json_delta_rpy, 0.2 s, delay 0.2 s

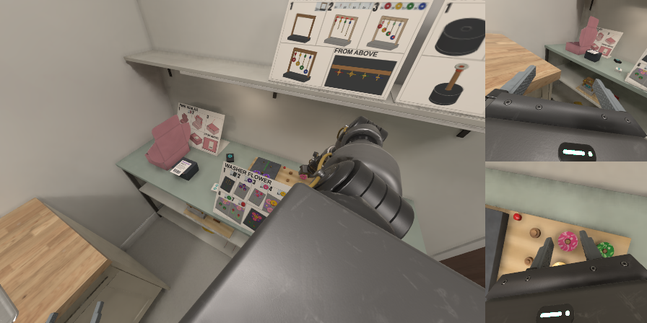R 259 -814 57, 32 -38 -87, -77 -64 0, 51. L 489 256 162, 82 -58 -7, -58 -81 -5, 110. Base. Head -48 45. Camera 104 -61 824, 47 -53 -71, -74 -67 0

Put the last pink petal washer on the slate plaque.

{"right": {"position": {"x": 0.2, "y": -0.3, "z": -9.1}}}
